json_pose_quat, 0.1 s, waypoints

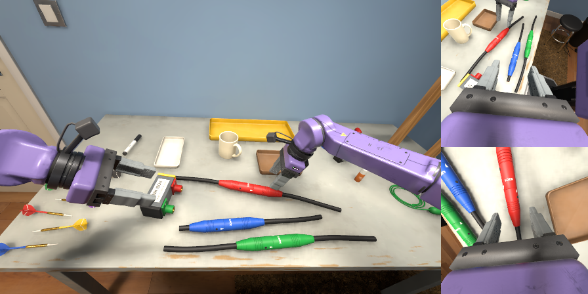R 545 -152 90, 6 28 -96, 98 -22 0, 60. L 386 192 245, 20 -81 -56, -98 -21 -5, 60. Base. Camera 135 65 565, 76 -6 -64, -3 -100 5
{"right": {"position": [0.545, -0.152, 0.090], "rotation": [0.090, -0.772, -0.619, -0.113], "gripper": 0.060}, "left": {"position": [0.386, 0.192, 0.245], "rotation": [0.278, 0.678, -0.565, 0.380], "gripper": 0.060}, "base": [0.000, 0.000, 0.000]}

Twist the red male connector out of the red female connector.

{"right": {"position": [0.546, -0.152, 0.085], "rotation": [0.089, -0.772, -0.618, -0.115]}, "left": {"position": [0.420, 0.151, 0.223], "rotation": [0.271, 0.674, -0.578, 0.372]}, "base": [0.000, 0.000, 0.001]}
